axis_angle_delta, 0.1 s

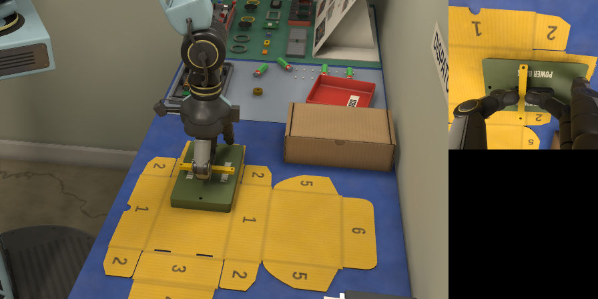R 404 -406 867, 0 0 -100, 54 84 0, 8, tips 0 -19 158, 30 105 172, 0 12 160, -30 111 168. Base. Camera 18 -1348 1610, 34 75 -57, 91 -41 0

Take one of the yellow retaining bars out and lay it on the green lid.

position: -0.1 0.1 -0.2; gripper: 0.0; thumb: 0.0 0.3 -0.1; index: 0.0 0.6 -0.5; middle: 0.0 -0.4 -0.2; ring: 0.0 0.0 -0.1
base: 0.0 0.0 0.0
